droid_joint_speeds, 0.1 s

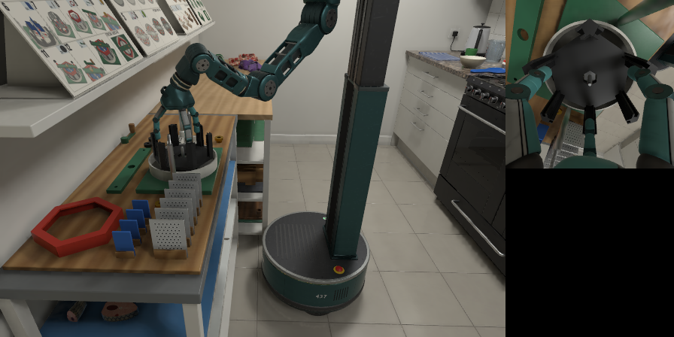R joints -43 49 75 -26 -91 -145, 529 356 136, 0 0 -100, -100 0 0, 129, tips 0 -73 153, 63 36 155, -63 36 155. Torso joints 637. Base. Camera 280 1304 527, 2 -88 -47, -100 -3 0

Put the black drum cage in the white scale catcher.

[0.00, 0.00, -0.06, 0.00, 0.05, 0.02, 0.00, 0.000, 0.000, 0.000, 0.000, 0.000, 0.000, 0.000, 0.000, 0.000, 0.000, 0.000, 0.000, 0.00]
